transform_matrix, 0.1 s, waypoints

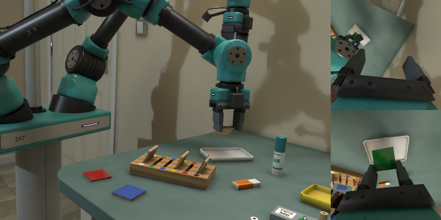R 730 100 92, 4 -1 -100, 61 79 2, 47. L 647 280 307, 0 0 -100, 0 100 0, 94. Camera 1065 -679 280, -56 81 -18, 81 58 6
right matrix: -0.788 0.615 0.037 0.730 0.615 0.788 -0.005 0.100 -0.032 0.019 -0.999 0.092; gripper: 0.047
left matrix: -1.000 0.000 0.001 0.647 0.000 1.000 0.000 0.280 -0.001 0.000 -1.000 0.307; gripper: 0.094

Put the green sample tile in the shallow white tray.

right matrix: -0.740 0.673 0.002 0.731 0.673 0.740 0.000 0.105 -0.001 0.001 -1.000 0.068; gripper: 0.045
left matrix: -1.000 0.000 0.001 0.647 0.000 1.000 -0.001 0.280 -0.001 -0.001 -1.000 0.308
